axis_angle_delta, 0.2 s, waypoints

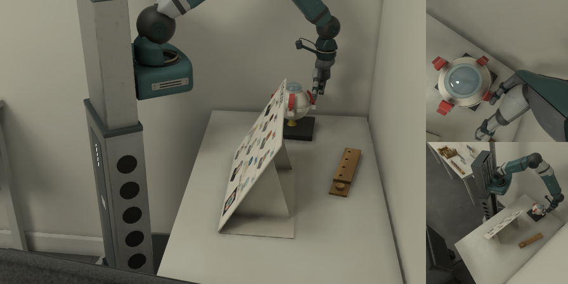R 560 -112 126, -41 -44 -80, 55 58 -60, 38, tips 15 -12 123, 20 43 119, 5 40 64. Base. Camera -426 -1558 887, 34 81 -47, 92 -40 -2

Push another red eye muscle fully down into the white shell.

position: -0.2 -0.1 -0.5; rotation: 0.11 0.32 0.94 1.0; gripper: 5.0; thumb: 0.0 0.0 0.0; index: 0.1 2.3 0.8; middle: 0.0 0.0 0.0
base: 0.0 0.0 0.0
